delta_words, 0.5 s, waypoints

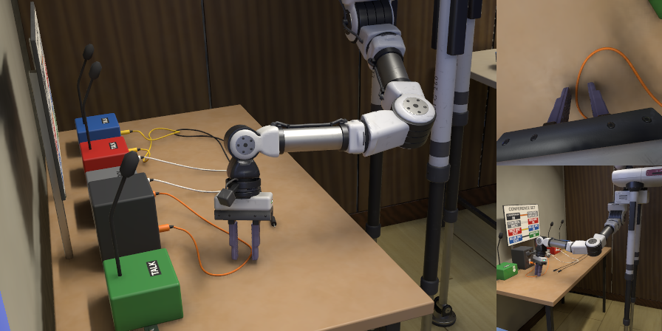R -44 686 1105, -3 97 -25, -99 1 14, 30. Base. Camera 703, -2 41 91, 100 5 0

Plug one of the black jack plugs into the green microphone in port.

R right 5 up 48 away 42 tipnear 1 ccw 2 B500500500
